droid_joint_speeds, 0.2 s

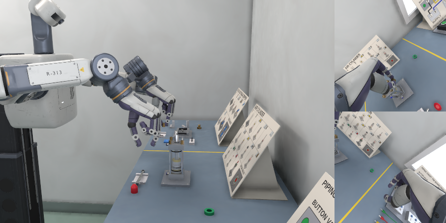R joints 129 83 -122 117 82 -61 26, 500 -370 273, 0 0 -100, 98 17 0, 12, tips 15 28 124, 16 66 126, 7 44 74, -10 40 66, -22 39 60. L joints 79 9 -72 103 44 -98 72, 522 -85 256, 3 -1 -100, -98 18 -3, 0, tips 15 -34 124, 16 -54 126, 7 -45 62, -10 -43 56, -22 -42 51. Torso joints 710. Base. Camera 629 -1146 517, -9 98 -20, 100 9 -1

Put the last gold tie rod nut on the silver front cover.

[0.00, 0.00, 0.00, 0.00, 0.00, 0.00, 0.00, 0.88, 0.000, 0.000, 0.000, 0.000, 0.000, 0.000, 0.000, 0.000, 0.000, 0.000, 0.000, 0.000, 0.000, 0.000, 0.000, 0.19, 0.29, -0.19, -0.02, 0.07, -0.11, 0.52, 1.00, 0.000, 0.000, 0.000, 0.000, 0.000, 0.000, 0.000, 0.000, 0.000, 0.000, 0.000, 0.000, 0.000, 0.000, 0.000, -0.001, 0.000, 0.000, 0.00]
